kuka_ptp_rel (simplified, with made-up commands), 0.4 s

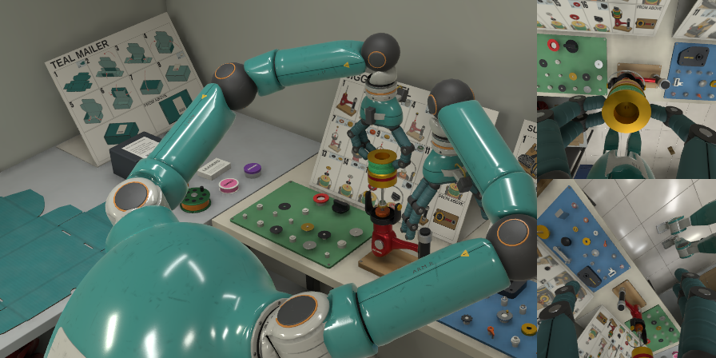R joints 133 67 -69 99 113 -106 -89, 482 -156 254, 1 0 -100, -90 43 0, 126, tips 0 -75 146, 12 74 147, -12 74 147. L joints 137 49 -78 73 -71 103 -26, 563 82 245, 1 0 -100, 13 -99 0, 50, tips 0 35 135, 12 -32 131, -12 -33 131. Torso joints 356. Base. Camera -537 -1011 1153, 51 69 -52, 77 -63 -8

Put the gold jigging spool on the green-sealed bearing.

R: PTP_REL {A1 0.01, A2 -0.07, A3 -0.02, A4 -0.07, A5 -0.02, A6 -0.01, A7 -0.01}
L: PTP_REL {A1 -1.39, A2 0.48, A3 -0.15, A4 1.60, A5 -0.65, A6 -1.38, A7 0.48}
L: GRIP(35.1)
